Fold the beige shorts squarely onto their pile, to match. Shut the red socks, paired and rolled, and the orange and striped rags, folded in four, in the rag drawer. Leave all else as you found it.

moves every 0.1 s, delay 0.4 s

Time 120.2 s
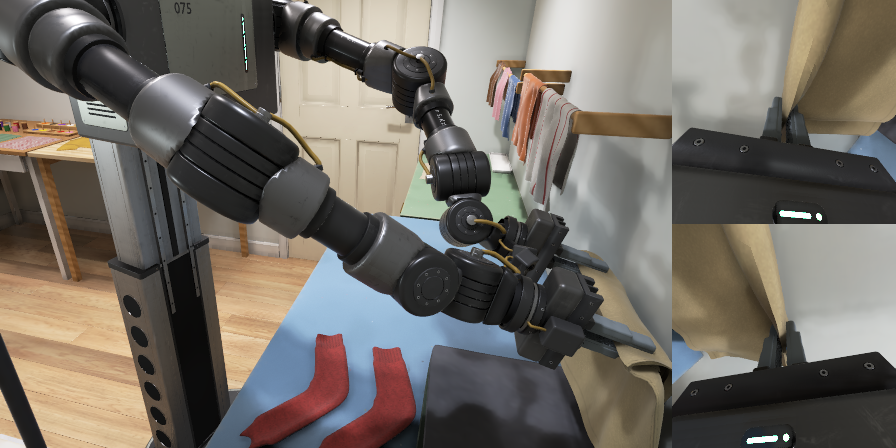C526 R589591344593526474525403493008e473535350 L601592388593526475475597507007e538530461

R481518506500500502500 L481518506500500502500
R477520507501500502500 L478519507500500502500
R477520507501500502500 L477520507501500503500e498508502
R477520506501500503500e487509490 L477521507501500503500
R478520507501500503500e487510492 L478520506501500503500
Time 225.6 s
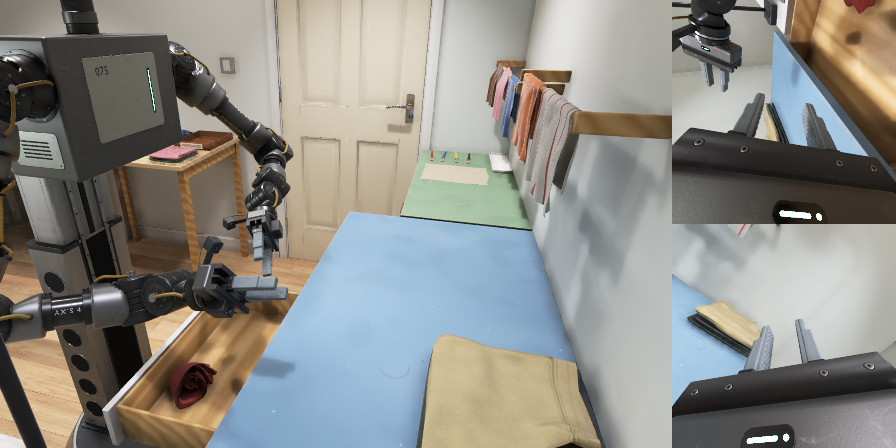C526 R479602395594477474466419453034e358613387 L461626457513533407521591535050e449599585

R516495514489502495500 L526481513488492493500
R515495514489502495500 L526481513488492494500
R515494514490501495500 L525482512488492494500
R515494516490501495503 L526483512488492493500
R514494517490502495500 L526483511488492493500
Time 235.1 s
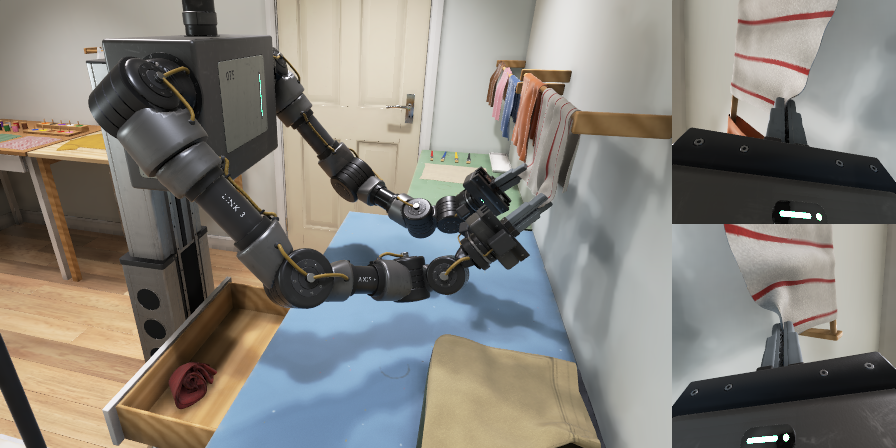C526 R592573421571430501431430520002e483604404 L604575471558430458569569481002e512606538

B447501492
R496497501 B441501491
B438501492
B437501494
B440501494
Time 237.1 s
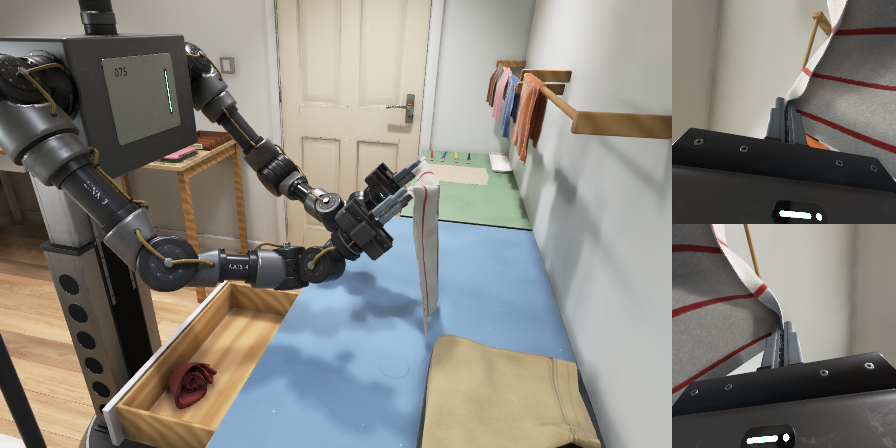C526 R532573428571430497432430523002e422604416 L546575478556430455568569477002e458606549

hold
hold
hold
hold
hold
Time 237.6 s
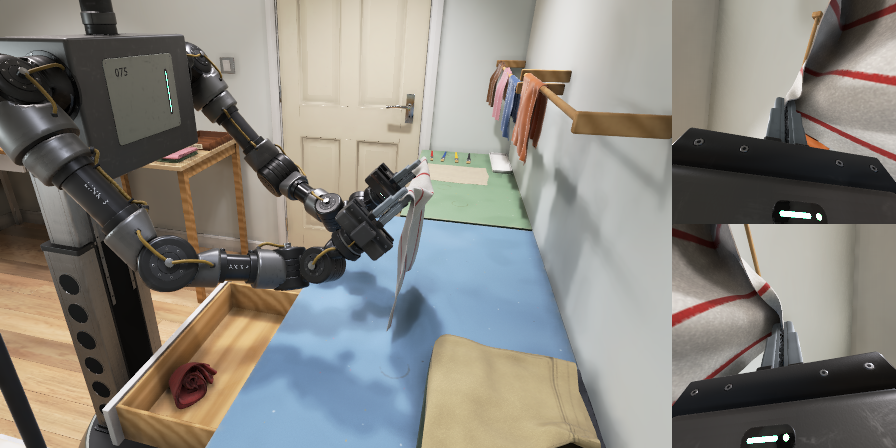C526 R532573428571430497432430523002e423604416 L546575478556430455568569477002e458606549

hold
hold
hold
hold
hold
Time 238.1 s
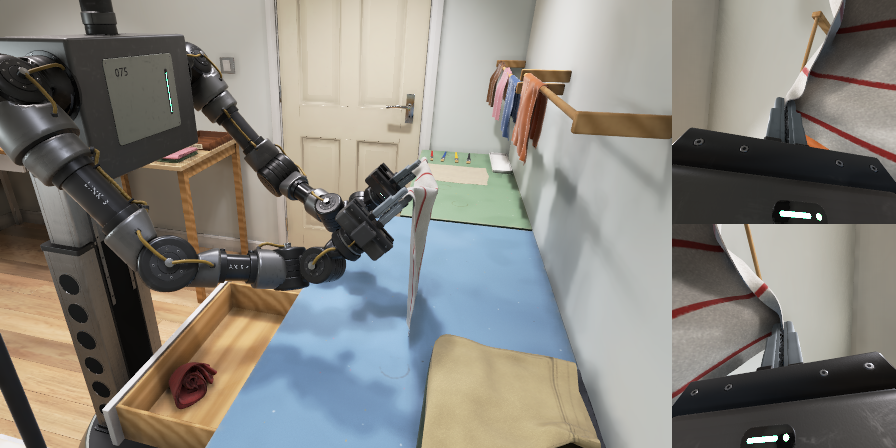C526 R532573428571430497432430523002e423604416 L547575478556430455568569477002e458606549

hold
hold
hold
hold
hold
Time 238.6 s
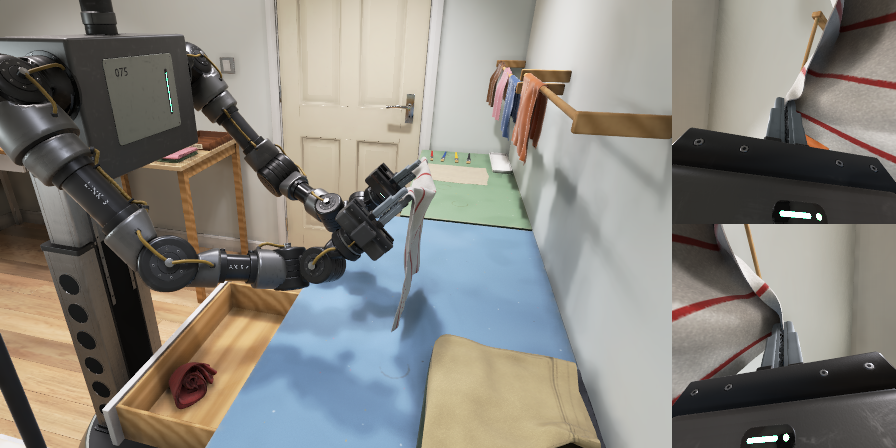C526 R532573428571430497432430523002e422604416 L547575478556430455568569477002e458606549

hold
hold
hold
hold
hold
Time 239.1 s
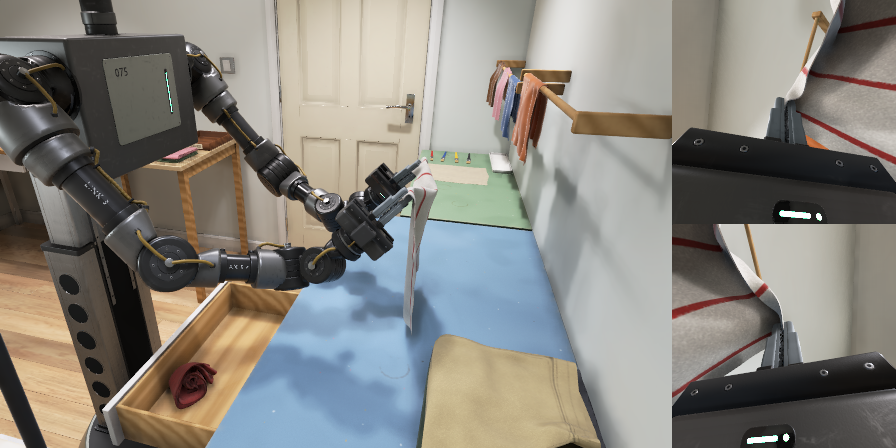C526 R532573428571430497432430523002e422604416 L547575478556430455568569477002e458606549

hold
hold
hold
hold
hold
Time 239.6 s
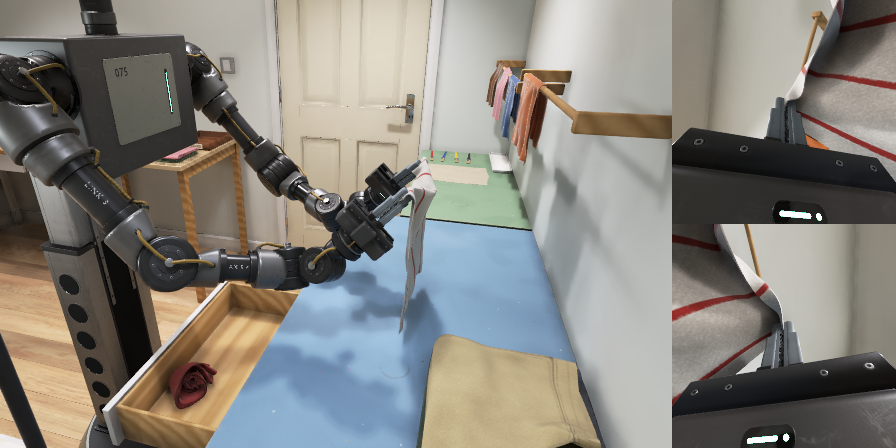C526 R532573428571430497432430523002e422604416 L547575478556430455568570477002e458606549

hold
hold
hold
hold
hold
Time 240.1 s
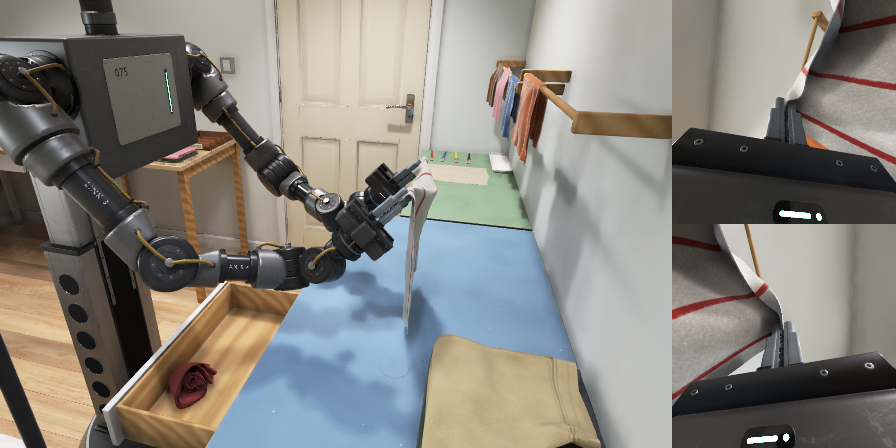C526 R532573428571430497432430523002e422604416 L547575478556430455568570477002e458606549

hold
hold
hold
hold
hold
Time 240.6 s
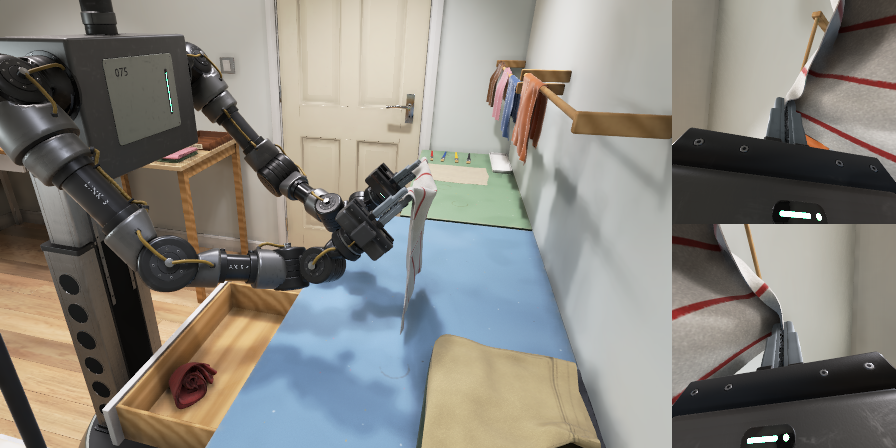C526 R532573428571430497432430523002e422604416 L547575478556430455568570477002e458606549

hold
hold
hold
hold
hold
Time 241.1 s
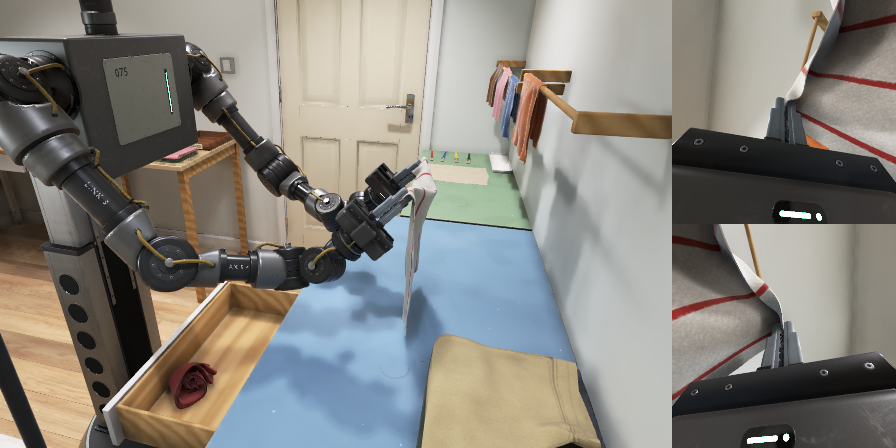C526 R532573428571430497432430523002e422604416 L547575478556430455568570477002e458606549

hold
hold
hold
hold
hold
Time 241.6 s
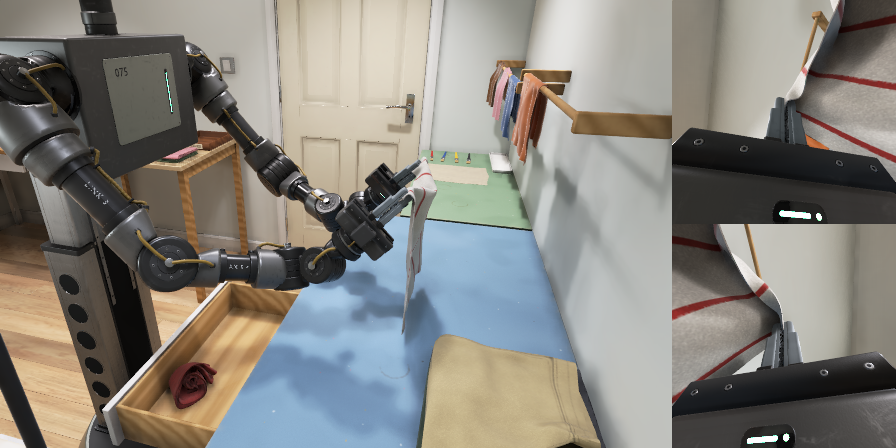C526 R532573428571430497432430523002e422604416 L547575478556430455568570477002e458606549

hold
hold
R496500503500499502500 L493500503500499502500
R491501506501497505500 L485500507501497505500
R485502509501496507500 L478501511502496507500
R482501511501495508500 L474500513502496508500
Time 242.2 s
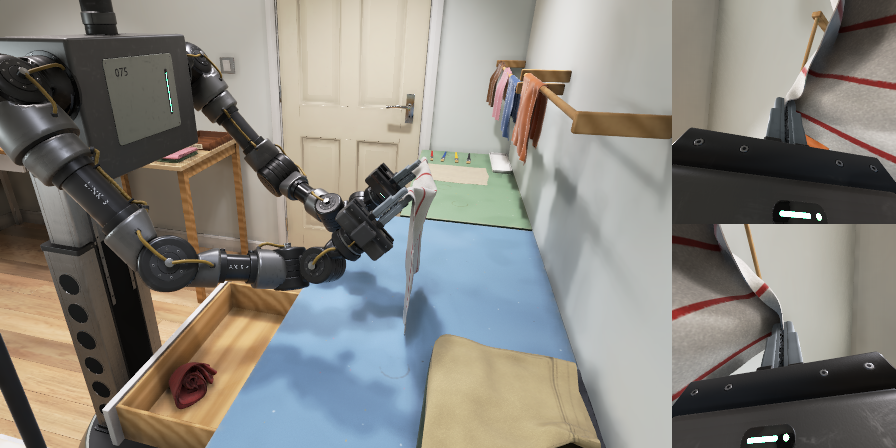C526 R532573428571430497432430523002e422604416 L547575478556430455568570477002e458606549

R481502512502495509500 L471501514501496509500
R481502513502494510500 L469502515501495510500
R479503515502494510500 L468502516502494510500
R478503515502494511500 L466501517502494510500
R477503516502493511500 L465501518502494511500
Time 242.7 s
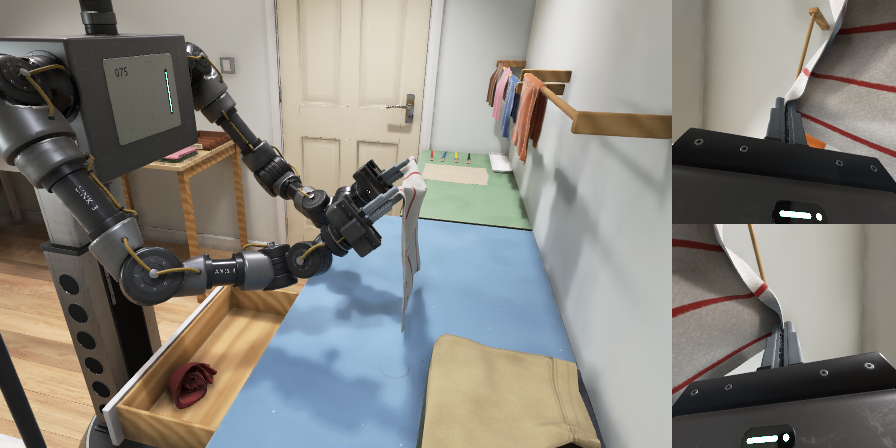C526 R527574432577436500437424519002e416607408 L539575481564436457563576482002e453610559

R477502515502493511500 L464502517502494511500
R477503515502493511500 L465502517502494511500
R477504515502494512500 L465502517502494511500
R478503515502494511500 L467502516502494511500
R478503515502494510500e490498487 L468502516502494511500e470510498
